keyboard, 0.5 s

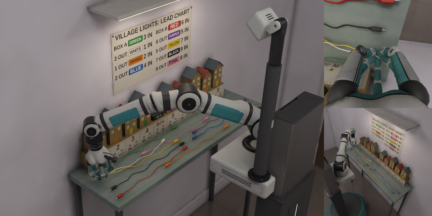R -245 1319 1680, 12 99 0, -99 12 0, 12, tips 0 -15 146, 10 -4 143, 9 9 145, -9 11 145, -14 -1 145. Base. Camera 2229, 1 50 86, 100 -1 0

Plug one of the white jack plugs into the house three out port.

> r9 s3 e12 l1 z35 thumb 0 -22 3 index 22 -7 4 middle 13 18 4 ring -13 18 3 little -22 -7 4
